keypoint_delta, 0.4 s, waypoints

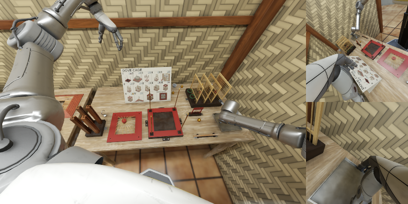R 581 699 397, 3 100 0, 100 -3 8, 104, tips 9 -10 133, 25 112 135, 6 113 135, -11 113 131. L -262 252 661, -25 97 3, -96 -25 14, 104, tips 9 10 133, 25 -112 135, 6 -113 135, -11 -113 131. Base. Camera 731, 0 77 64, 100 0 0

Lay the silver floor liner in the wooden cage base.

R500505499501501502501500502t500500500i500500500m500500500r500500500 L500500500t500500500i500500500m500500500
